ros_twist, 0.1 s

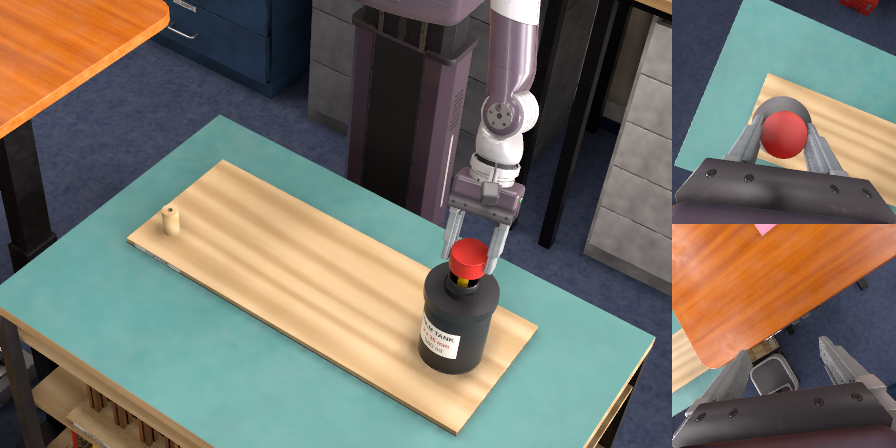R 238 -462 1184, 38 -6 -92, -37 -92 -9, 94. L 472 468 1044, 39 8 -92, 19 -98 0, 55. Base. Camera 1538 908 2212, -60 -38 -70, -57 82 5

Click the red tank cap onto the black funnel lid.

right_twist: {linear: {x: 0.000, y: 0.000, z: 0.000}, angular: {x: 0.00, y: 0.00, z: 0.00}}
right_gripper: {position: 0.094}
left_twist: {linear: {x: 0.000, y: -0.001, z: -0.012}, angular: {x: 0.00, y: 0.00, z: 0.00}}
left_gripper: {position: 0.044}
cmd_vel: {linear: {x: 0.000, y: 0.000}, angular: {z: 0.00}}
